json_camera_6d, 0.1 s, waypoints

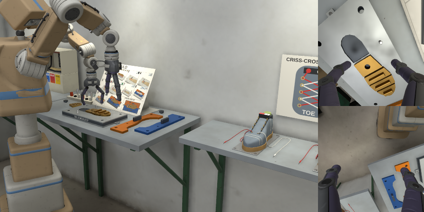R -197 -52 1401, -1 96 28, -47 -25 85, 126, tips 0 -74 146, 0 74 147. L -390 -24 1933, 0 96 28, 93 -10 35, 87, tips 0 52 146, 0 -52 146. Base. Camera 593, 0 -96 -28
{"right": {"position": [-0.197, -0.052, 1.401], "rotation": [-0.883, 0.124, -0.452, -0.469, -0.247, 0.848], "gripper": 0.126, "thumb": [0.000, -0.074, 0.146], "index": [0.000, 0.074, 0.147]}, "left": {"position": [-0.390, -0.024, 1.933], "rotation": [-0.363, -0.261, 0.894, 0.932, -0.097, 0.350], "gripper": 0.087, "thumb": [0.000, 0.052, 0.146], "index": [0.000, -0.052, 0.146]}, "base": [0.000, 0.000, 0.000]}

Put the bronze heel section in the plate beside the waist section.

{"right": {"position": [-0.197, -0.052, 1.401], "rotation": [-0.883, 0.125, -0.452, -0.469, -0.245, 0.849], "gripper": 0.126, "thumb": [0.000, -0.074, 0.146], "index": [0.000, 0.074, 0.147]}, "left": {"position": [-0.409, -0.033, 1.958], "rotation": [-0.196, -0.275, 0.941, 0.981, -0.050, 0.189], "gripper": 0.087, "thumb": [0.000, 0.052, 0.146], "index": [0.000, -0.052, 0.146]}, "base": [0.000, 0.000, 0.001]}
